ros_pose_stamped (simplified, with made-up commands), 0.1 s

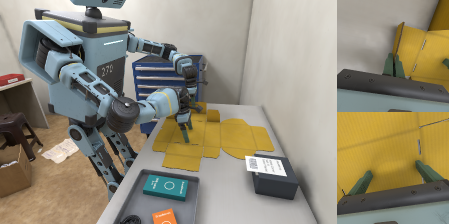R 480 -37 17, 22 0 -98, 1 -100 0, 110. L 473 216 54, 14 -6 -99, 0 -100 7, 3. Base. Camera 595 -809 518, -24 87 -44, 97 25 -5
right_pose: {position: {x: 0.4798, y: -0.0373, z: 0.0166}, orientation: {x: -0.994, y: -0.005, z: -0.110, w: 0.000}}
right_gripper: {position: 0.1099}
left_pose: {position: {x: 0.4726, y: 0.2157, z: 0.0544}, orientation: {x: 0.997, y: 0.002, z: 0.070, w: 0.033}}
left_gripper: {position: 0.0028}
base: {forward: 0.0000, left: 0.0000, turn_left: 0.000}

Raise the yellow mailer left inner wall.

right_pose: {position: {x: 0.4786, y: -0.0371, z: 0.0067}, orientation: {x: -0.994, y: -0.005, z: -0.107, w: 0.001}}
right_gripper: {position: 0.1100}
left_pose: {position: {x: 0.4727, y: 0.2132, z: 0.0534}, orientation: {x: 0.997, y: -0.001, z: 0.068, w: 0.036}}
left_gripper: {position: 0.0000}
base: {forward: 0.0001, left: -0.0002, turn_left: -0.001}
